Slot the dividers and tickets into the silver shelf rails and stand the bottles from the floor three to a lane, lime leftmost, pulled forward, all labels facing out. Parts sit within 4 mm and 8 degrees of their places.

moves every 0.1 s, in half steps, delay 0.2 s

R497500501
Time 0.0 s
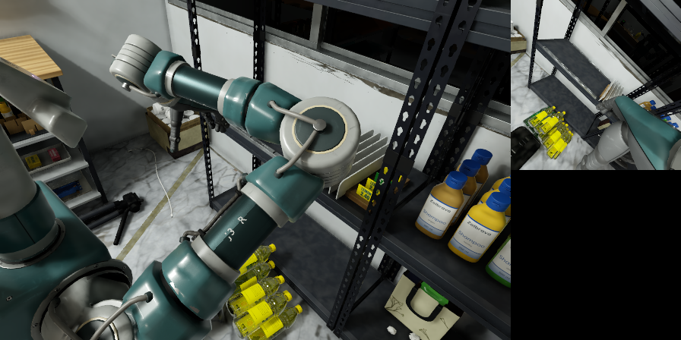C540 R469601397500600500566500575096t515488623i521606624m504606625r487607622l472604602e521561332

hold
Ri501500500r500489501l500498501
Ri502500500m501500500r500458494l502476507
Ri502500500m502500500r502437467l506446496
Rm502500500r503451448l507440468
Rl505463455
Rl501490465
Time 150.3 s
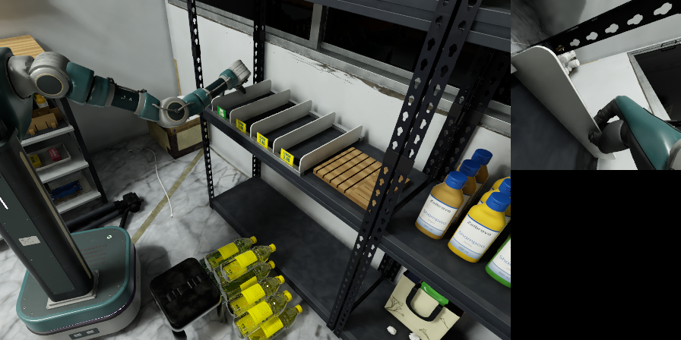C540 R490661580541581543441488580000t514539624i524551626m506554625r490543556l478542551e431635483

hold
Rt502512496i498492496m500494497
Rt501505498i498497499m500498499
Rt499500500i499501500m500501500
Rt500499500i499501500m500502500
Rt500498500i500502500m500502500
Rt501498500i500502500m500502500
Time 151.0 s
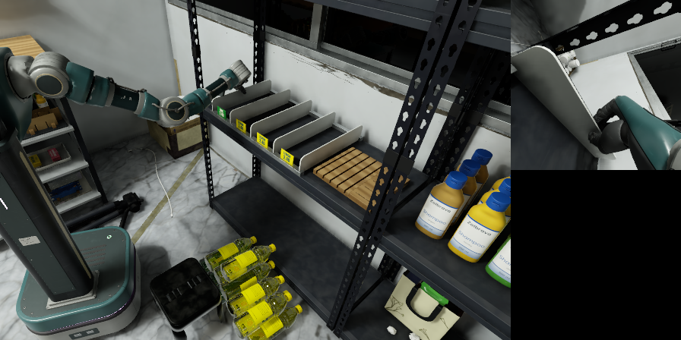C540 R490661579541581542441488580001t514538624i525552626m506555625r490543556l478542551e431635483

Rt501495500i500506500m500505500r500500501l500500501
R498496499t501495500i499509500m500505500r500497503l501498503
Rt501497500r500498506l501497504
Rm500502501r500500504l500499503
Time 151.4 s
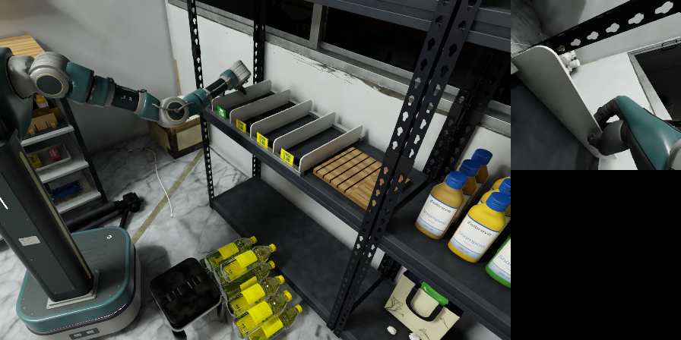C540 R490662579541581542441488580009t514533624i524557626m506559625r490543557l478542551e431635483

R499494497i500501500r500500503l500499502
R499474497r500500502l500500502
R496450495
R485432478496502500500r500500502l500500502
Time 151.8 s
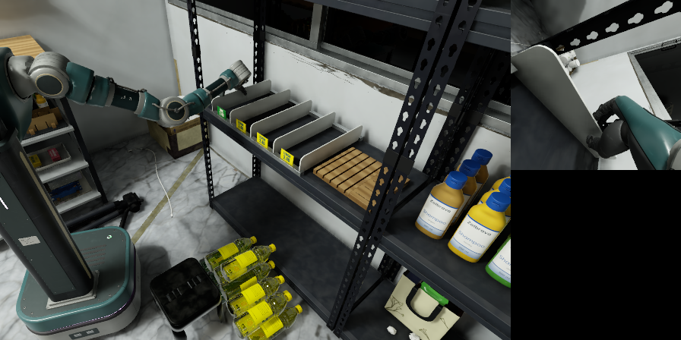C540 R491661580541581542441488580016t515531624i524562626m506562625r490541562l478540555e432634483

R471426455491502499500r500500502
R454436432487502502500l500500502
R442454413485504503500r500500502
R436464403480506502500l501500501
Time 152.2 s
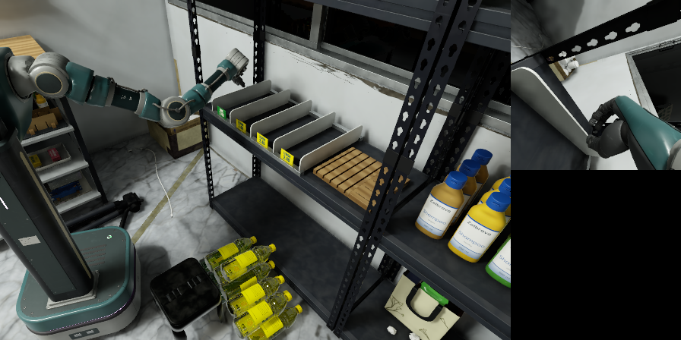C540 R486647573542582538442491581016t515531624i524562626m506562626r490541564l478539558e434635475

R435468402480506502500r500499501l501500501
R434472403480504502500
R431474404480504502500
R420480414485500498500
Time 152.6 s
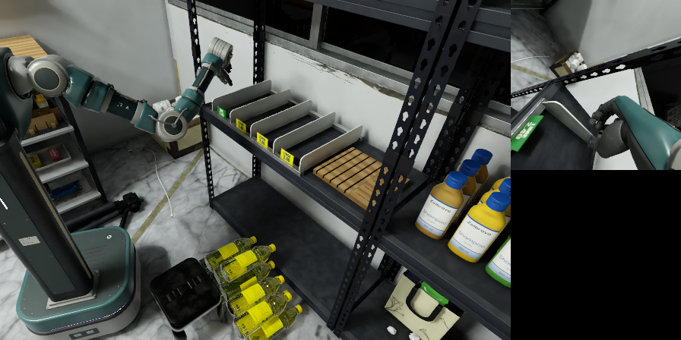C540 R472639553542587526446501584016t515531624i524562626m506562626r490540566l479539559e432641463

R407490429490494494500
R393506461501486487500
R385520495511480481500
R387532527519474479500
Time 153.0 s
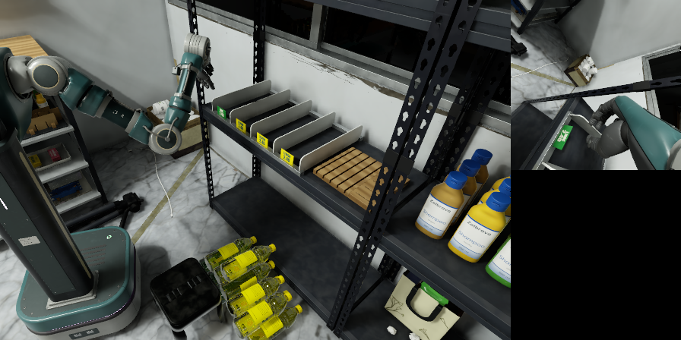C540 R454636536545587519445511583016t515531624i524562626m506562626r490540566l479539559e427648454

R395540545526470476500
R403544559530468476500
R408544567533466475500
R415546573534466474500
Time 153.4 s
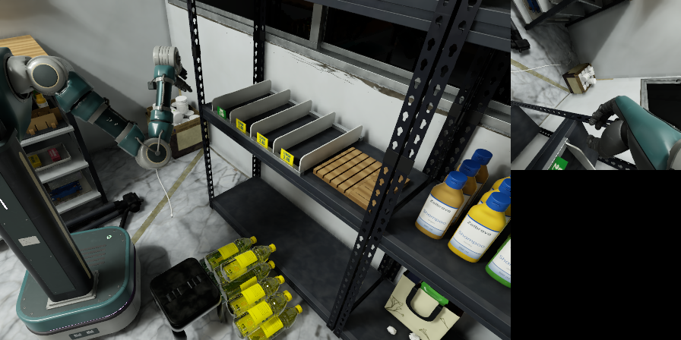C540 R434642542553576538433510574016t515531624i524562626m506562626r490540566l479539559e420655449

R421548576536466475500
R424550578536466475500
R426548582537466473500
R430550584536466475500e493506517
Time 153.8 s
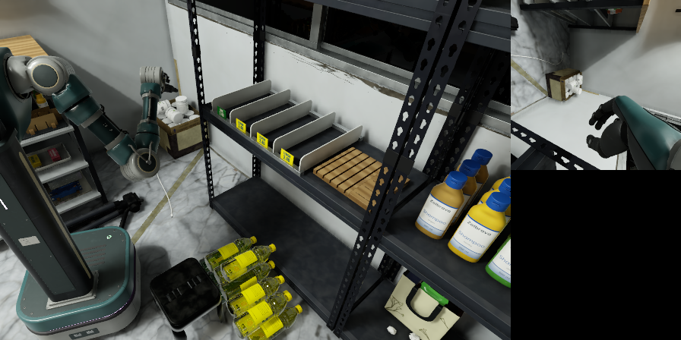C540 R416651559553553566419509558016t515531624i524562626m506562626r490540566l479539559e409663446

R433552586536466475500e515494530
R435550587535466476500e543476546
R442546584532470477500e569452564
R455538569526476483500e585432573
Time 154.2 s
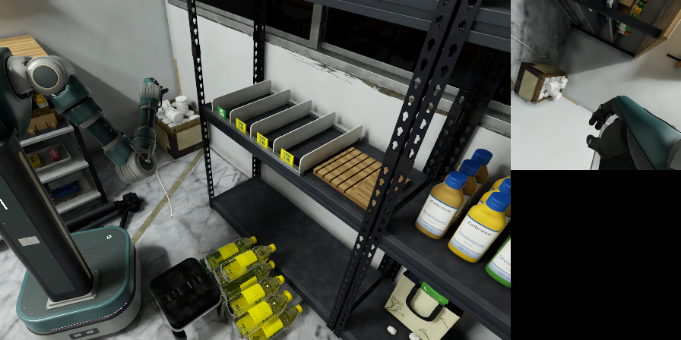C540 R399661581539519590408515536016t515531624i524562626m506562626r490540566l479539559e410663452

R467530553519482488500e598406583
R476524541513488489500e593388594
R484520535512492488500e567398592
R486514529511490490500e534428576
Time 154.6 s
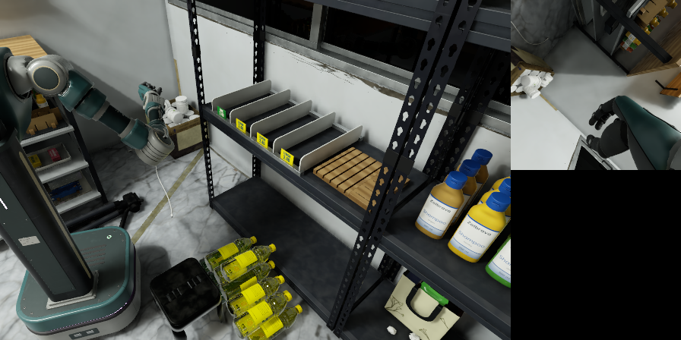C540 R389667594525501597405520524016t515532624i524562626m506562626r490540566l479539559e422653463

R485512526509490493500e511456560
R488506516506494497500e501476538
Re500490516
R497498498
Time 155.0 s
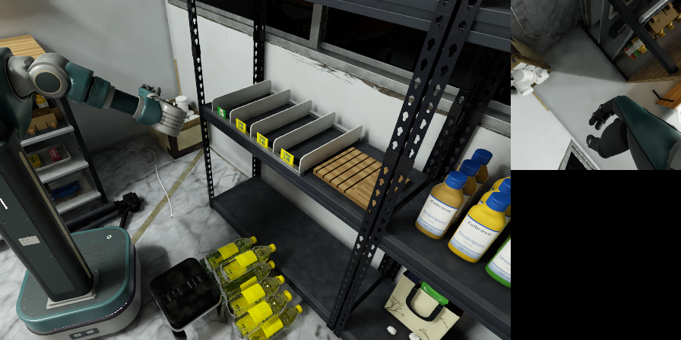C540 R385672602518491598405525519016t515532624i524562626m506562626r490540566l479539559e431637481

hold
hold
Rt500499500i500501500
Rt500492502i500510502m500505501r500500503
Rt500478503i500525503m500519503r499500519l501497510
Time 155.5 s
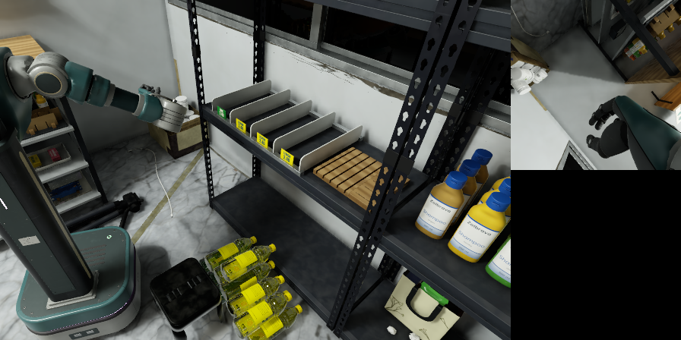C540 R385672602517491598405525519016t515531624i524563626m506562626r490540566l479539559e431637481

Rt500466500i498532500m499530502r497520546l500504533
Rt500466497i497528497m498532500r496551551l495533547
Rt500477496i498519496r498564532l492563531
Ri499510497m499515497r500540509l494552510
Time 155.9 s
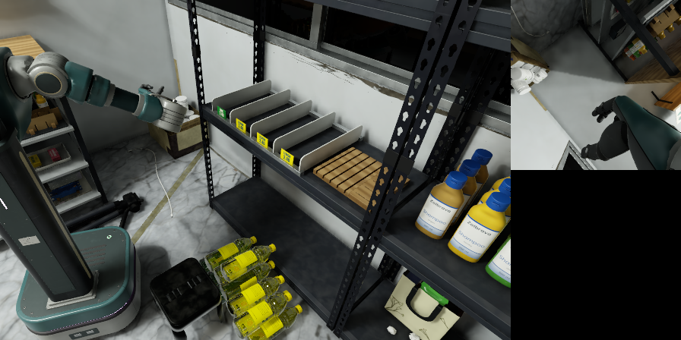C540 R385672602517491598405525519080t515499626i522596627m505591628r488559614l479545595e431637481

Rr501518498l498529495
Rr500508498l500510496
R499500497
R499506497e501504503
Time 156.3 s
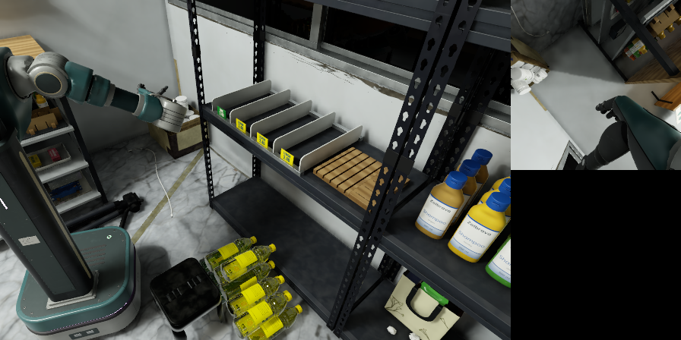C540 R385672602517491598405525519096t515488623i521603625m504606625r488602622l473598605e431637481

R498514499l500502499e501514503
R498524499e502524501
R499532497l500502499e502532501
R499540497e501538503
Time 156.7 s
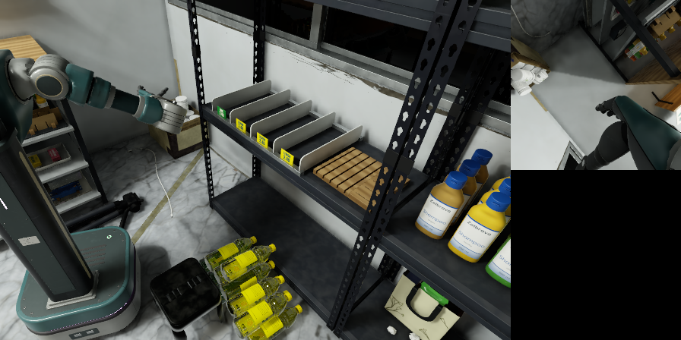C540 R385675602517491598405525519096t515488623i521603625m504606625r487606621l472603603e431640481

R499548497l500501499e500542504
R498550499e498544503
R498544499e499540502
R498538496e501536503
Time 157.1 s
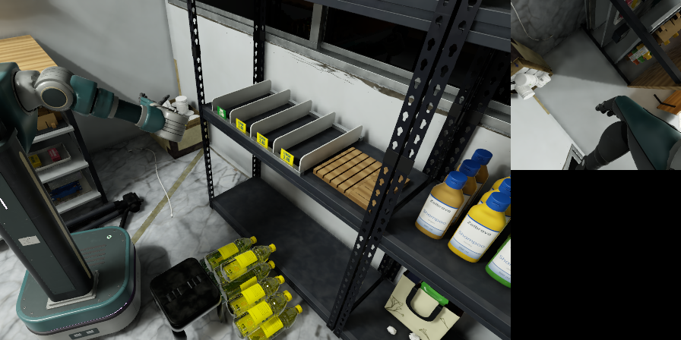C540 R385686602517491598405525519096t515488623i521603625m504606625r487606621l472604602e430650481

R498534496e502536501
R499536497e502538501
R498540499e501540503
R498540499e502540501
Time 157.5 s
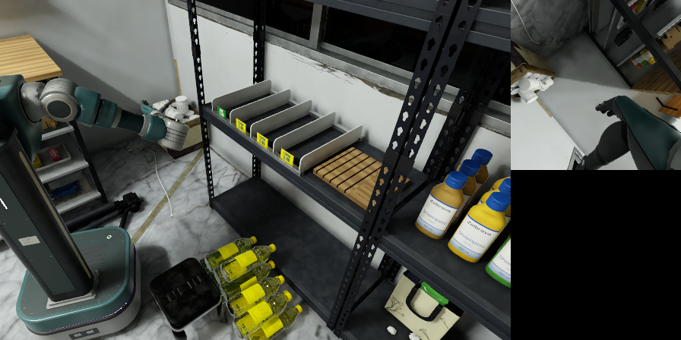C540 R385694602517491598405525519096t515488623i521603625m504606625r487606621l472604602e430658481

R498538499e500542500
R499540497e500540500
R499540497e502538501
R499538497e502540501
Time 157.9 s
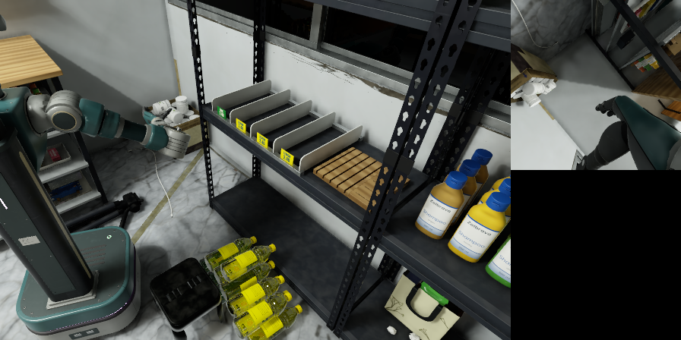C540 R385704602517491598405525519096t515488623i521603625m504606625r487606621l472604602e430668481

R498538499e502542501
R498542499e502542501
R498544499e499542502
R499540497e500540500
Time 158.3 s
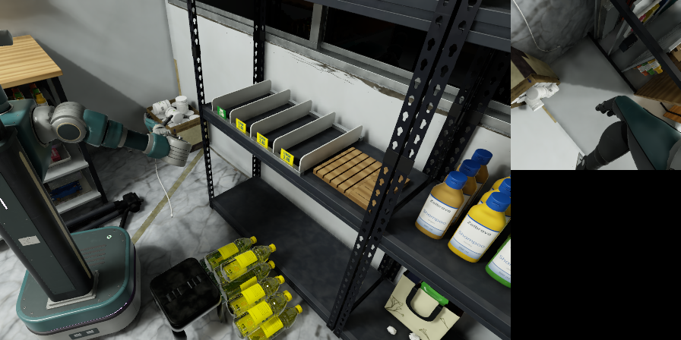C540 R385713602517491598405525519096t515488623i521603625m504606625r487606621l472604602e431677481

R499538497e502538501
R499538497e502540501
R498538499e500542500
R498540499e499540502
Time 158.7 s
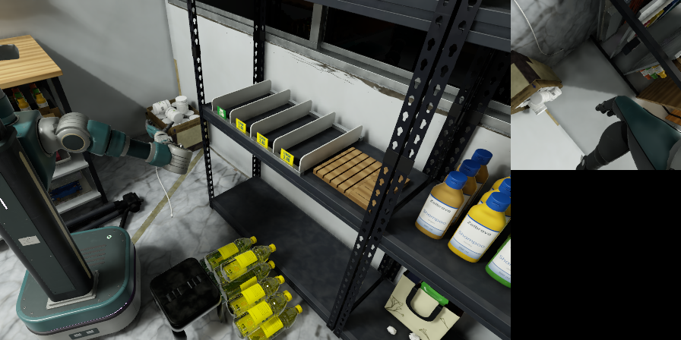C540 R385722602517491598405525519096t515488623i521603625m504606625r487606621l472604602e431686481

R498538499e501538503
R498532499e503538499
R499522497e504532498
R501510498e503518499
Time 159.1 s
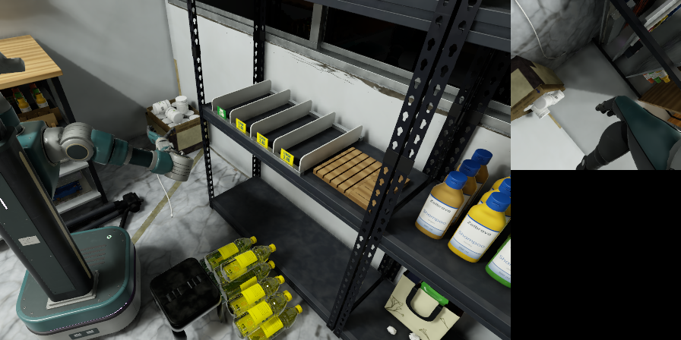C540 R385730602517491598405525519096t515488623i521603625m504606625r487606621l472604602e431695481

Re502504501
R498498499
hold
hold
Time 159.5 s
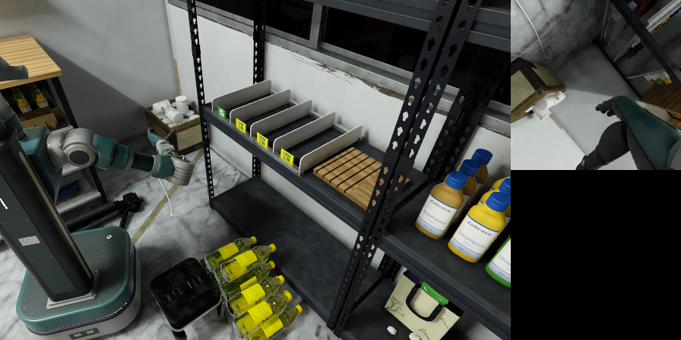C540 R385732602517491598405525519096t515488623i521603625m504606625r487606621l472604602e431697481

hold
R511522490497496494500t500504501i500497500m500495500r500495500l500498502
R521546480493492489500t500505501r500494500l500497502
R534566469486488485500t500505501m500495500
R545580459481484482500t500507501m500499500l500498501
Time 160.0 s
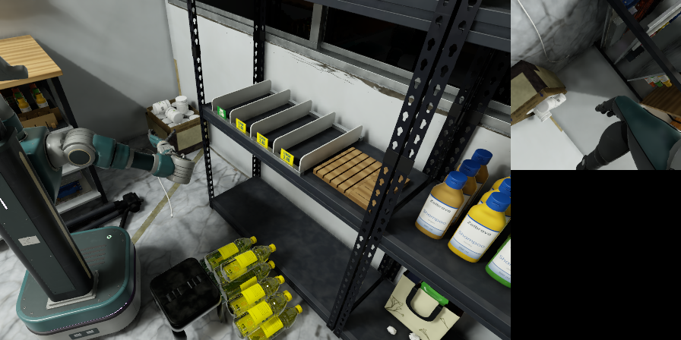C540 R387737600514493599406529516094t515491624i521597627m504602625r487602621l472602603e433694482

R554584448477480480500t500501500i500506498m500499500l500502499
R556582440474478480500i500506498l500498501
R558578437471478483500l500499501
R558574432468480484500t500499500
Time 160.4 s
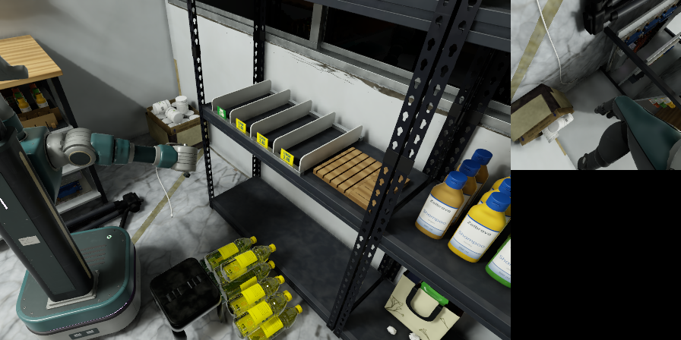C540 R397755589500508600410543497089t515495624i521597627m504601625r487601621l472602604e437683485

R559568428465478484500
R558564425462478485500
R558560425462478485500
R557558422461476487500
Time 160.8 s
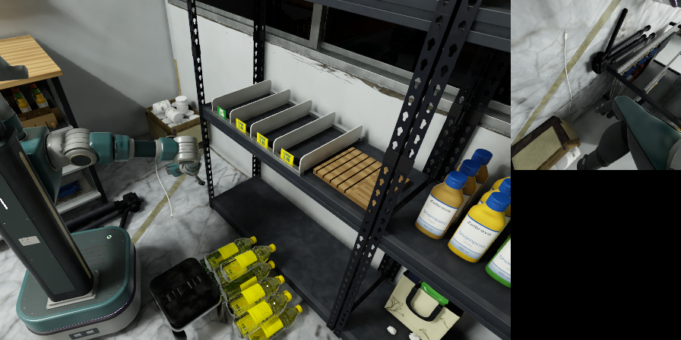C540 R408770576488530595417549474090t515494624i521597627m504601625r487601621l472600604e438677487

R561554420460476486500
R562548418460476486500
R563540416460472486500
R566532416462470485500
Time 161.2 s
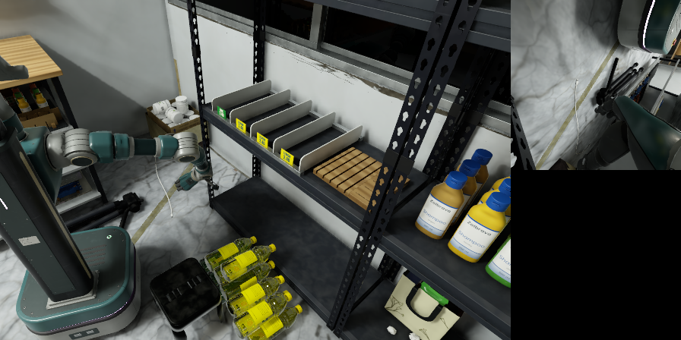C540 R423785555476561576430544443090t515494624i521597627m504601625r487600621l472600605e438676489

R567524417462470485500
R568516415462468485500
R568508415465464484500
R568502415467464485500
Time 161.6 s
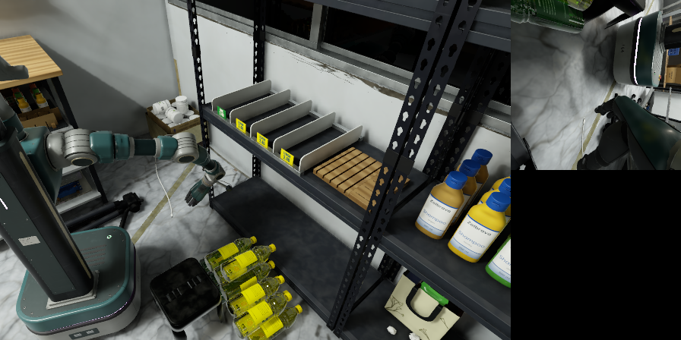C540 R437791535470582548451530418090t515494624i521597627m504601625r487600621l472600605e436678492

R568494415467462485500e486512515
R568488415467460485500
R567480417469458486500
R567476417469458486500
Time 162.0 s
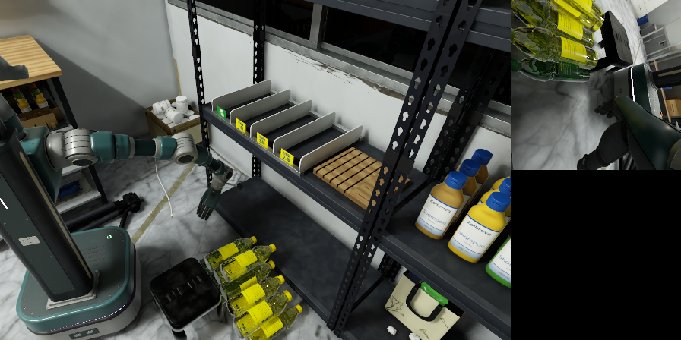C540 R451791517470593521475513404090t515494624i521597627m504601625r487600621l472600605e435680493

R566470418469456486500
R566468418470456487500
R566470418470456487500
R567472414471458486500
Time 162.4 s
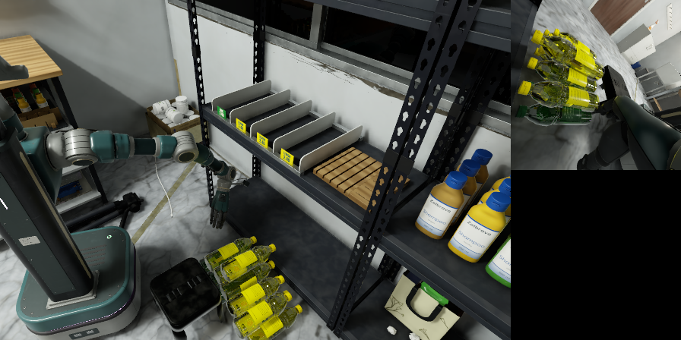C540 R466786498478597489507491401090t515494624i521597627m504601625r487600621l472600605e435678493

R565478413471458486500
R565482413472460488500
R558492416476466490500
R551502421480470491500
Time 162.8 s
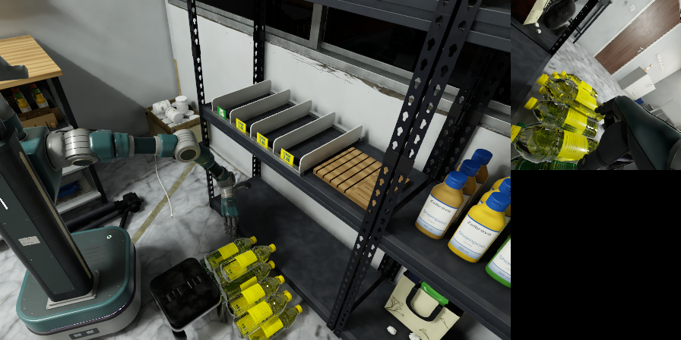C540 R483780476497592462538466414090t515494624i521597627m504601625r487600621l472600605e438675490

R539514433483476493500
R530522445490484494500
R519522463495492497500
R509518477497496498500
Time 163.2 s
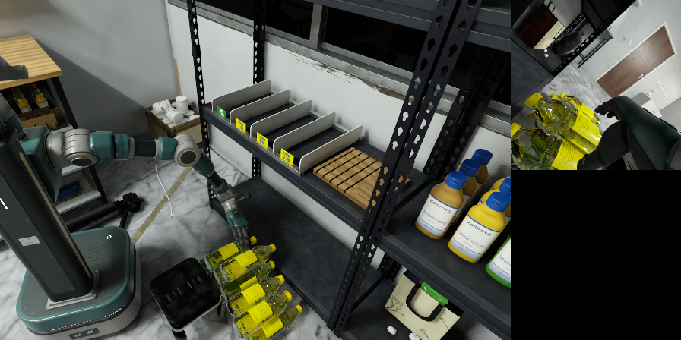C540 R493782460509587451550453427090t515494624i521597627m504601625r487600621l472600605e437680488

R503512488
R500506493
hold
hold
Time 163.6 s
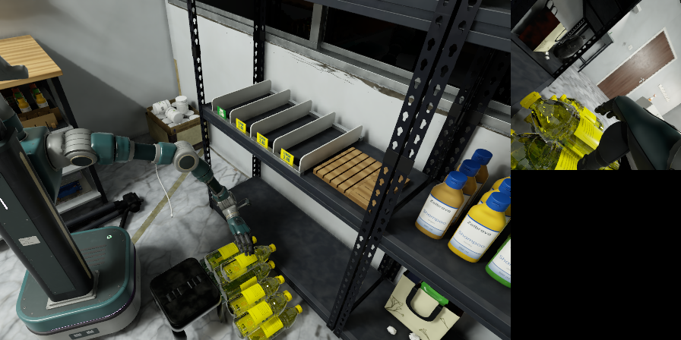C540 R495785457511586450551452429090t515494624i521597627m504601625r487600621l472600605e435685487

R500498500
hold
R498498499
R498500496
R498516487
R500536477501498498500t500503500m500497500r500496500l500498501
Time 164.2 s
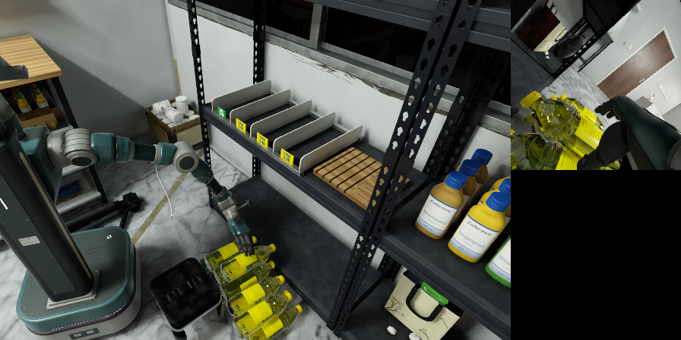C540 R495786457511586450551452429090t515494624i521597627m504601625r487600621l472600605e435685487

R500546472t500504500i500502499m500495500l500497502
R501546470501498498500
R501536478
R501520487t500503500i501501498m500497500r500497500l500498501
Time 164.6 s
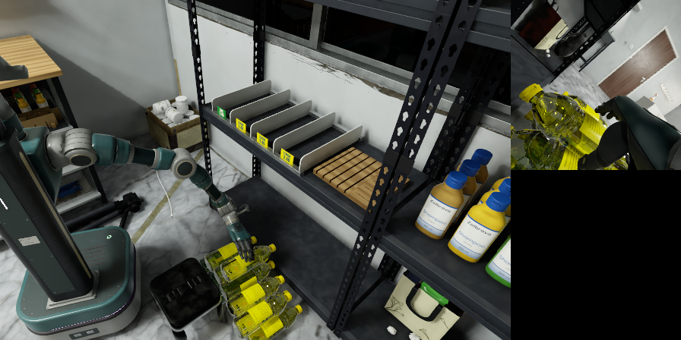C540 R495793452512586450551452429084t515497624i520596627m504597625r487597621l472598606e430697484

R499506495t500508500i501497498m500492500r500491500l500494502
Rt500512500i500508498m500488500r500487500l500489502
R497500498t500512500m500488500r500487500l500490501
Rt500505500i500499500m500499500r500499500l500500501
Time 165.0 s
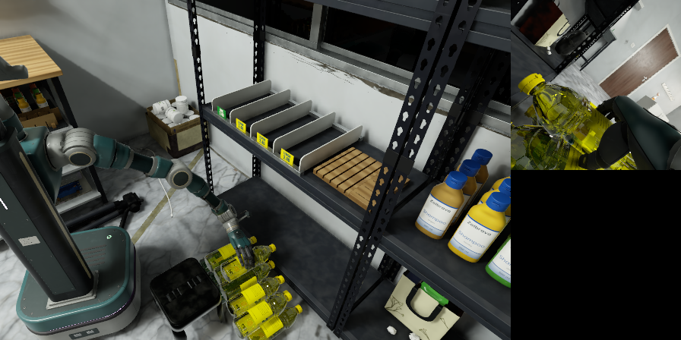C540 R495798449512586451551452429074t515503624i521594626m504591625r487591621l473591608e428701481

Rt501521499i500482501m500497499r500497500l500505500
Rt502537496i500476501m500493499r501496500
Rt502540493i500480498m500489498r501494500
Rt502539492m500487498r500492500l500499500
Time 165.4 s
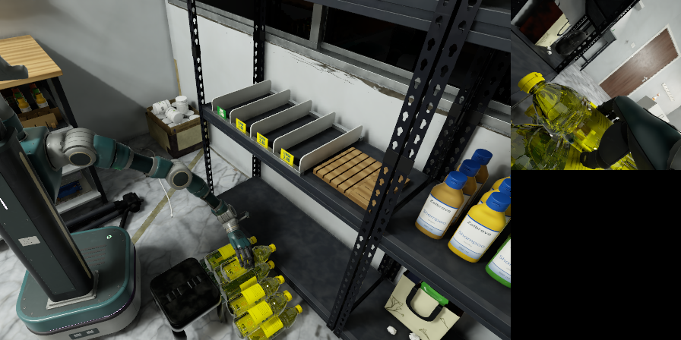C540 R495798449512586450552452429071t515505624i521593628m504589625r487589621l472589609e428702481

Rm500486499r500492500
R501492498l500499500
R503478502l499503499
R509456505t501538492
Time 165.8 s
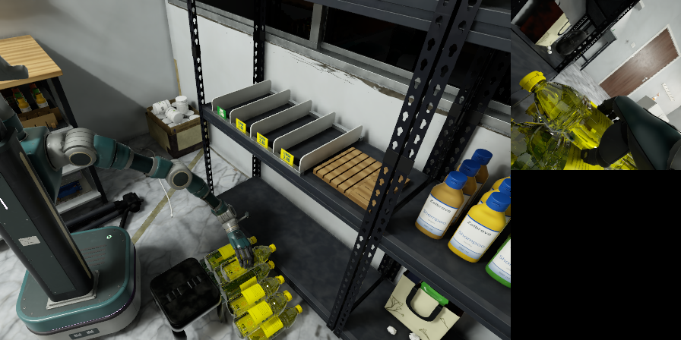C540 R495798449512586450552452429064t516509625i521588626m504588625r487589621l473586610e428702481

R519426511e534420529
R520402517500500496500
R514402515504502486500
R506416513506502474500
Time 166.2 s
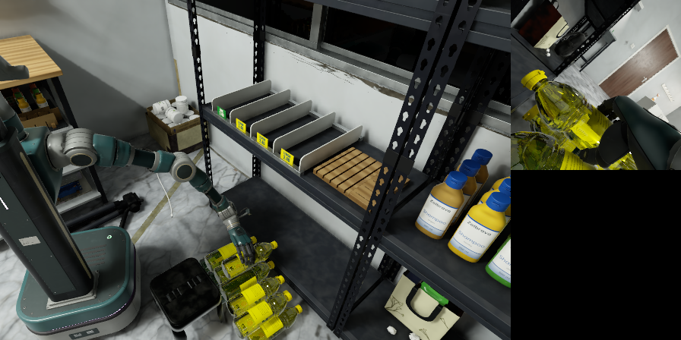C540 R498788451512586451552452429064t517508625i521587626m504587625r487588621l473586610e435686486

R497444512508502463500e517456494
R489466510508502454500t498539491m500488498r501493500l500502499
R483484506510504448500
R478490506510504443500
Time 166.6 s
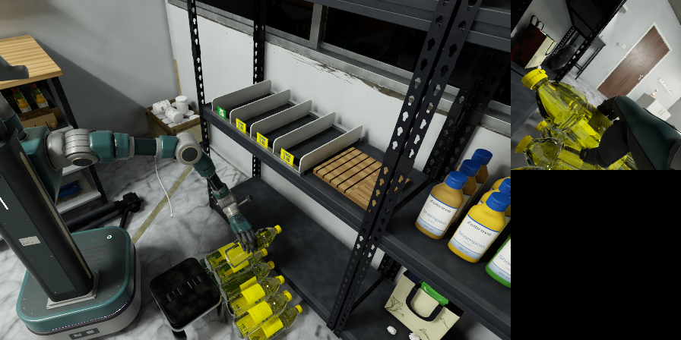C540 R499774454530584454539445426064t517508625i521587626m504587625r487588621l473586610e440674486

R477494503512504440500
R477496503513502438500
R476496502513502438500
R470494499515502439500
